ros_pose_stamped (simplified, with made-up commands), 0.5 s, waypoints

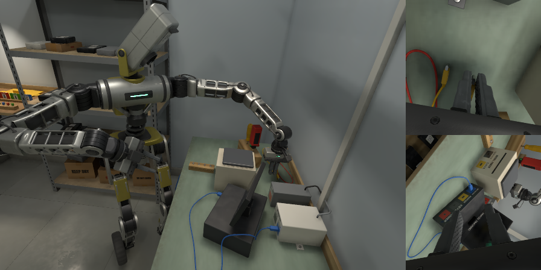R 408 -48 239, 1 79 -61, -44 55 71, 33. L 473 511 59, -1 -2 -100, -56 -83 2, 8. Base. Camera 1020 -239 697, -75 47 -47, 51 86 5
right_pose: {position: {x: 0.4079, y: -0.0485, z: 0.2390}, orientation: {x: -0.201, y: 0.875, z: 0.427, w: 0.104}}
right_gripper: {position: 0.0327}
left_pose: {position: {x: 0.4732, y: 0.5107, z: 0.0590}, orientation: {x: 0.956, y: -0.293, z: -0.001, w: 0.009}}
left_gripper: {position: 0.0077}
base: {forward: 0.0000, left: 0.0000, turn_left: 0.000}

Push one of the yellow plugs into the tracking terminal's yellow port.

right_pose: {position: {x: 0.4082, y: -0.0487, z: 0.2388}, orientation: {x: -0.201, y: 0.875, z: 0.427, w: 0.104}}
left_pose: {position: {x: 0.5275, y: 0.4076, z: 0.1733}, orientation: {x: 0.987, y: -0.096, z: -0.012, w: 0.129}}
left_gripper: {position: 0.0000}
base: {forward: 0.0000, left: -0.0001, turn_left: 0.000}
